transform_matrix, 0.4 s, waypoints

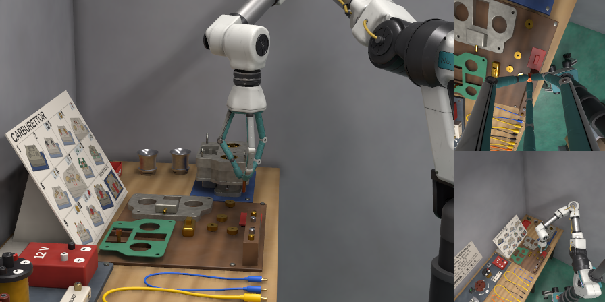R 283 -395 126, 0 0 -100, -68 73 0, 6, tips 0 -9 199, 8 5 199, -8 5 199. Base. Camera 1109 966 644, -48 -83 -28, -87 49 2
matrix: -0.734 -0.679 0.000 0.283 -0.679 0.734 0.002 -0.395 -0.001 0.001 -1.000 0.126; gripper: 0.006; thumb: 0.000 -0.009 0.199; index: 0.008 0.005 0.199; middle: -0.008 0.005 0.199
base: 0.000 0.000 0.000

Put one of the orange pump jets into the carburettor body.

matrix: -0.729 -0.685 0.001 0.223 -0.685 0.729 -0.004 -0.542 0.003 -0.004 -1.000 0.143; gripper: 0.003; thumb: 0.000 0.004 0.194; index: -0.009 -0.005 0.192; middle: 0.009 -0.005 0.192
